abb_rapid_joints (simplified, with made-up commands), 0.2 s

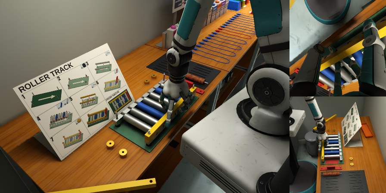R joints 4 23 140 -2 16 -13, 389 -23 59, 0 -1 -100, 98 20 0, 33, tips 0 -25 146, 97 -32 141, 14 19 145, -14 20 146, -96 -31 141. Torso joints 780. Base. Camera -41 501 662, 60 -50 -63, -65 -76 -1
MoveAbsJ [3.7,22.9,140.3,-2.1,16.5,-13.1], v10, fine, tool0;
g_MoveTo 32.6;
Set_thumb [0.0,-24.7,146.3];
Set_index [96.9,-31.8,141.5];
Set_middle [14.0,19.2,145.4];
Set_ring [-14.2,19.8,145.7];
Set_little [-96.4,-31.4,141.1];
Set_torso [780.0];
Set_base [0.0,0.0,0.0];

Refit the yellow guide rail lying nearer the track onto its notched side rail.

g_MoveTo 42.8;
Set_thumb [0.0,-26.7,146.3];
Set_index [110.9,-35.8,130.5];
Set_middle [20.1,26.2,146.7];
Set_ring [-16.2,21.8,146.7];
Set_little [-108.4,-35.4,133.1];
Set_base [0.1,0.0,0.0];
